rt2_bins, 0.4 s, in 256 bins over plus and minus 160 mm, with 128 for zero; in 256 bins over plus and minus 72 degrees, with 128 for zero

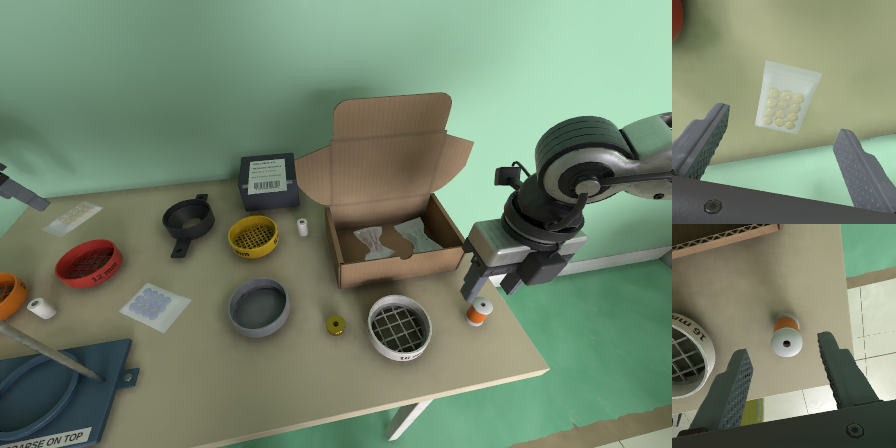R 343 -210 79, 0 0 -100, 20 -98 0, 52. L 504 578 98, 26 -9 -96, 34 94 1, 82. Base. Head 1 45. Camera 121 2 426, 70 1 -71, 2 -100 0

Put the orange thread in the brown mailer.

0 125 126 92 128 128 128 134 128 128 128 128 128 128 64 128 128 128 128 128
